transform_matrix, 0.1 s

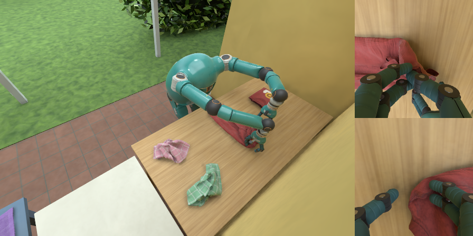R 677 -68 824, 0 1 -100, -100 1 0, 46, tips 0 -32 145, 12 31 147, -12 31 146. L 617 39 922, 0 -13 -99, 100 -2 1, 0, tips 0 -3 143, 12 -10 147, -12 2 144. Base. Camera 822 -808 1763, -51 40 -76, 60 80 2
right matrix: -0.014 -1.000 0.003 0.677 -1.000 0.014 0.009 -0.068 -0.009 -0.003 -1.000 0.824; gripper: 0.046; thumb: 0.000 -0.032 0.145; index: 0.012 0.031 0.147; middle: -0.012 0.031 0.146
left matrix: 0.017 1.000 0.004 0.617 0.992 -0.017 -0.128 0.039 -0.127 0.007 -0.992 0.922; gripper: 0.000; thumb: 0.000 -0.003 0.143; index: 0.012 -0.010 0.147; middle: -0.012 0.002 0.144
base: 0.000 0.000 0.000

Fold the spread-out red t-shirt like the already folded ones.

right matrix: -0.015 -1.000 0.004 0.676 -1.000 0.015 0.010 -0.067 -0.010 -0.004 -1.000 0.823; gripper: 0.039; thumb: 0.000 -0.028 0.145; index: 0.012 0.026 0.147; middle: -0.012 0.027 0.146
left matrix: 0.017 1.000 0.005 0.617 0.992 -0.017 -0.128 0.039 -0.127 0.007 -0.992 0.922; thumb: 0.000 -0.028 0.124; index: 0.012 0.015 0.133; middle: -0.012 0.020 0.132
